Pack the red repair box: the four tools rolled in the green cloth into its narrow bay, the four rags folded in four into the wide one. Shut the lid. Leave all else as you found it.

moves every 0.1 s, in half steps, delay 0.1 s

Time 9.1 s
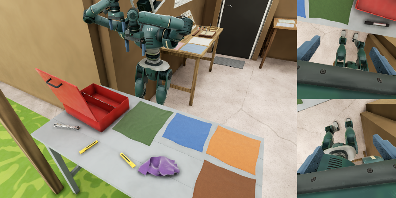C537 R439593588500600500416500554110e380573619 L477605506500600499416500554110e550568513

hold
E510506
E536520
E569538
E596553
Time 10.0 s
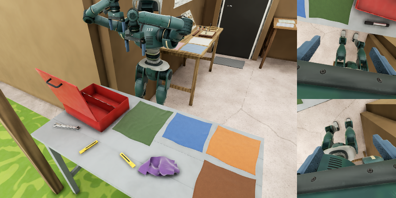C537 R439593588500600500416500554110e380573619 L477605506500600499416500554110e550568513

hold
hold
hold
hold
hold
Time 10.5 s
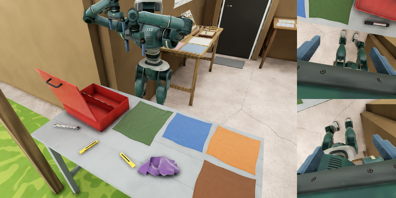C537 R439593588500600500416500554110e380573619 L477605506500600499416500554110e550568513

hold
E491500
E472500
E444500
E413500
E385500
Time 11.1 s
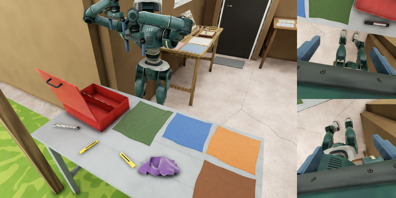C537 R439593588500600500416500554110e380573619 L477605506500600499416500554110e550568513

E362500
E345500
E337500
E337500
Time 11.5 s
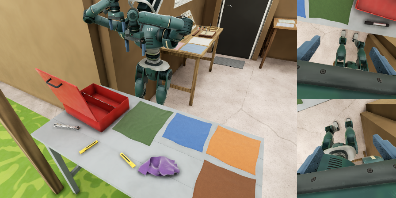C537 R439593588500600500416500554110e380573619 L477605506500600499416500554110e550568513

E344500
E359500
E380500
E408500
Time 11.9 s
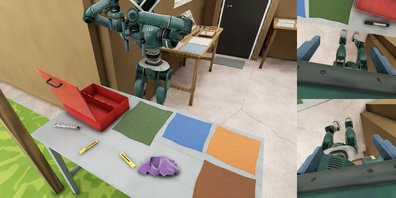C537 R439593588500600500416500554110e380573619 L477605506500600499416500554110e550568513

E440500
hold
hold
hold
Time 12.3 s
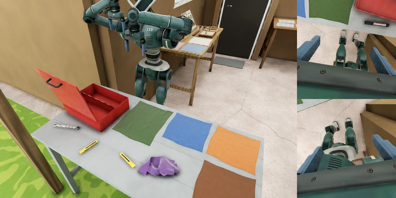C537 R439593588500600500416500554110e380573619 L477605506500600499416500554110e550568513

hold
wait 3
B501501500
B504505500
B507511500
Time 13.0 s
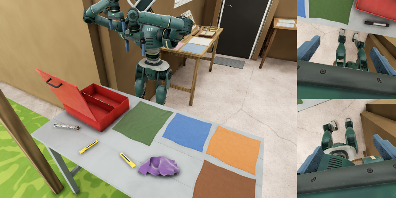C537 R439593588500600500416500554110e381573618 L477605506500600499416500554110e550568512

B511516500
B515521500
B518525500
B520530500
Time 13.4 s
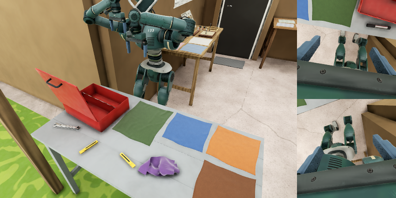C537 R442593580500600500416500554110e385573609 L481605497500600499416500554110e554568502

B522532500
B524535500
B525536500
B526537500
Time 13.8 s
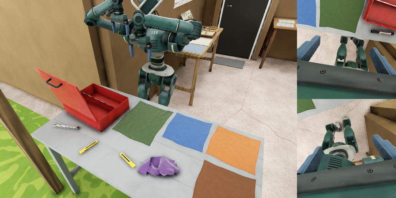C537 R449593564500600500416500554110e392573592 L488605481500600499416500554110e561568486

B526536500
B525536500
B524534500
B522532500
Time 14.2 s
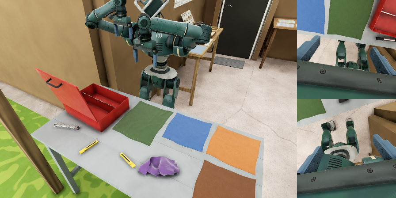C537 R456593546500600500416500554110e399573575 L495605463500600499416500554110e568568468

B520529500
B517525500
B515521499
B511516499
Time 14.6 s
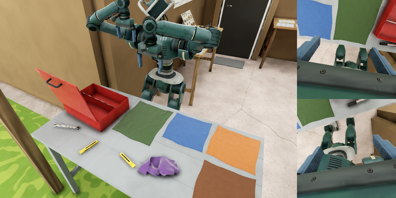C537 R462593532500600500416500554110e404573562 L501605450500600499416500554110e573568456

B508511500
hold
B501501498
B500500491
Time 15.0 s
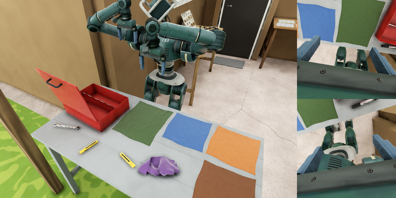C537 R464593528500600500416500555110e405573559 L502605445500600499416500554110e574568452

B500500481
B500500471
B500500462
B500500454
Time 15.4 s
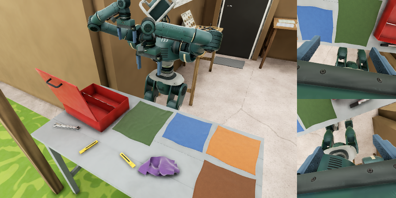C537 R462593532500600500420500560110e406573569 L495605448500600499419500559110e565568449

B500500447
B500500439
B500500434
B500500428
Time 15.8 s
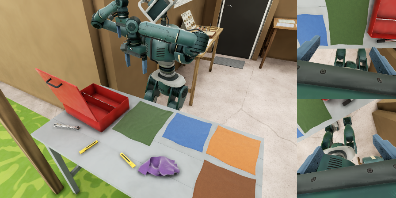C537 R458593544500600500431500572110e409573590 L476605455500600499430500572110e545568444

B500500423
B500500421
B500500419
B500500418
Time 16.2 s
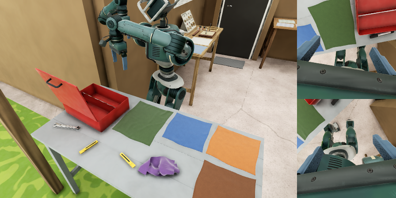C537 R455593560500600500449500586110e418573617 L453605469500600499448500586110e517568443

B500500418
B500500420
B500500422
B500500425
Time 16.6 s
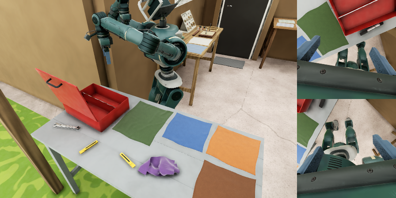C537 R457593578500600500472500596110e435573642 L432605490500600499471500596110e489568449

B500500429
B500500436
B500500442
B500500449
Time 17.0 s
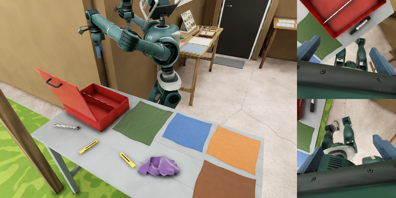C537 R461593592500600500492500600110e452573659 L420605511500600499491500600110e467568459

B500500458
B500500466
B500500475
B500500484
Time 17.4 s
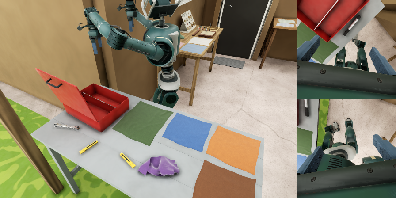C537 R465593600500600500504500600110e463573666 L414605525499600500503500600110e456568466

hold
hold
hold
B500500499 E505500
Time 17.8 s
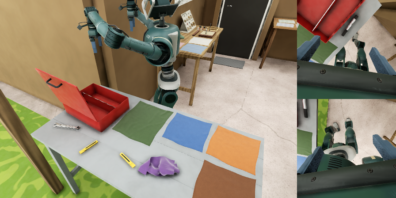C537 R466593601500600500506500600110e464573667 L414605527499600500505500600110e455568467

E520499
E543498
E570496
E596495
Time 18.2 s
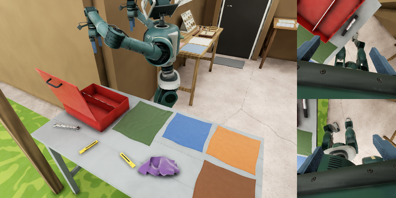C537 R466593601500600500506500600110e464573667 L414605527499600500505500600110e455568467

E620493
E641492
E658491
E670491
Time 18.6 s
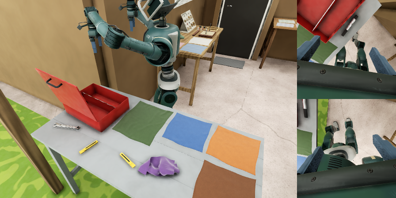C537 R466593601500600500506500600110e464573667 L414605527499600500505500600110e455568467

E676490
E677490
E672491
E662491
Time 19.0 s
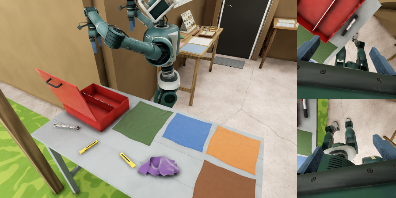C537 R466593601500600500506500600110e464573667 L414605527499600500505500600110e455568467

E647492
E627493
E604494
E577496
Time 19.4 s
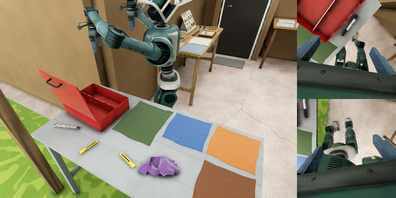C537 R466593601500600500506500600110e464573667 L414605527499600500505500600110e455568467

E548497
hold
hold
hold
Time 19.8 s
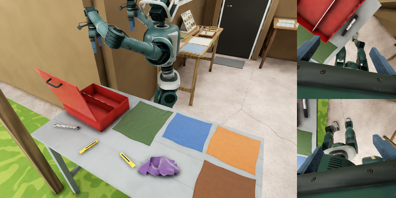C537 R466593601500600500506500600110e464573667 L414605527499600500505500600110e455568467

hold
hold
hold
L517514466500486500496
L535528434500470500493
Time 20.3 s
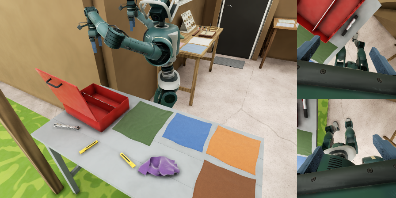C537 R466594601500600500506500600110e464573667 L415606525499600499501501600107e456569465

L544534418500462500500
L544534418500462500496
L543534420500464500500
L543534423499466498496e562532437
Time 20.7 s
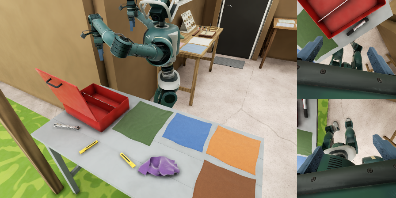C537 R466593601500600500506500600110e464573667 L424613507499600500474500597099e468576448

L543534420499464498500
L543532420500464500497
L543532420500464500500
L541532421499464498496
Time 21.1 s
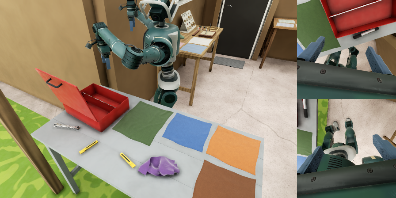C537 R466593601500600500506500600110e464573667 L434620490499600500449499586092e483585437

L543534420499464498500
L543534420499464498497
L541534421500464500500
L541534421500464500496
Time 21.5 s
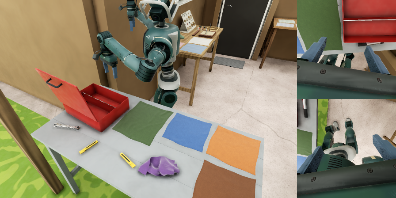C537 R466593601500600500506500600110e464573667 L443628473499600500428500569085e499598430

L543534420499464498500
L543534420499464498496
L541534421500464500500
L541534424500466500497
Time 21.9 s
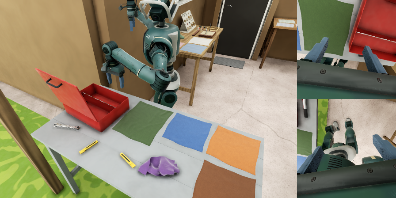C537 R466593601500600500506500600110e464573667 L452635456500600500412500547077e515610428

L540536422500464500500e572524511
L536538425499464498497e572502511
L530538426499464498500e567486511
L524542427500464500496e558476512
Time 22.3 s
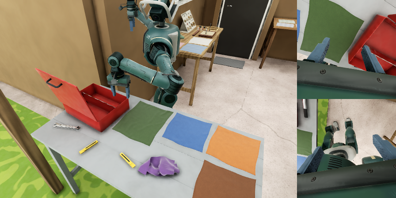C537 R466593601500600500506500600110e464573667 L460643440500600500403500522071e530612431

L521544429498464501500e551470511
L517546431498464501497e531478509
L514548433500464500500e517492506
L509550434500464500500e511496503
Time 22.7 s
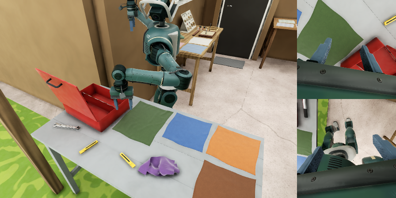C537 R466593601500600500506500600110e464573667 L464653425500600500400500495064e538608433

L508552435500466500500e503500501
L504552437500464500495e495502499
L501554439498464501500e489504497
L500558437498464501497
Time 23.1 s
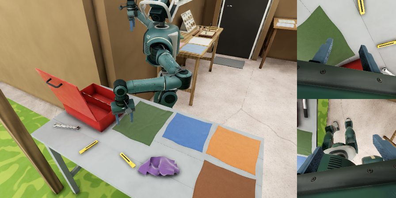C537 R466593601500600500506500600110e464573667 L466665411500600500405500469059e537608432

L500558437500464500500
L500556437500464500497
L500554437498464501500
L500556437498464501497
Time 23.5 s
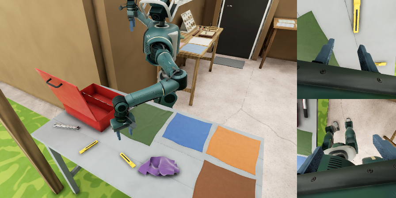C537 R466593601500600500506500600110e464573667 L466677397500600500417500445053e531608431

L500556437500464500500e458506492
L500552442500468500500
L499532463498480501500
hold
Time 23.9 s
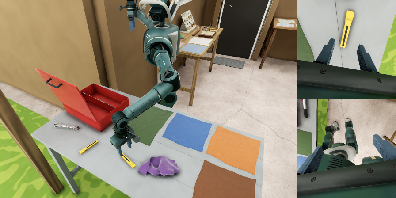C537 R466593601500600500506500600110e464573667 L466688386500600500431500428050e522608429

hold
L500498500500500500500
hold
hold
